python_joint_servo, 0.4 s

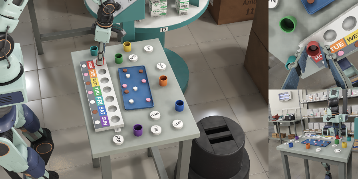R joints -28 38 -11 112 19 40 23, 421 159 54, -14 4 -99, -35 -94 1, 34. Torso joints 421. Camera 226 -1313 1329, 16 69 -71, 97 -24 -1
arm.servo_j([-0.490, 0.658, -0.200, 1.947, 0.330, 0.699, 0.409])
arm.gripper.move(0.034)
torso.move(0.421)

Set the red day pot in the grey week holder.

arm.servo_j([-0.608, 0.620, -0.248, 2.065, 0.294, 0.502, 0.498])
arm.gripper.move(0.028)
